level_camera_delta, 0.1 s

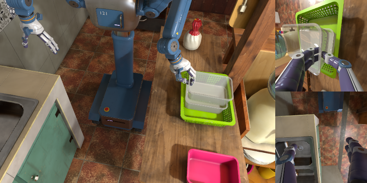R -430 671 763, 0 100 0, 98 0 -19, 126, tips 0 -75 146, 12 74 147, -12 74 147. L 268 789 671, 54 83 -12, -81 56 17, 0, tips 0 7 144, 12 -7 146, -12 -7 146. Camera 943, 2 79 61, 100 -2 0

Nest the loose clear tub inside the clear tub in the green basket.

R500500500500500500500 L502500503500497499500t500473483i500525485m500525485
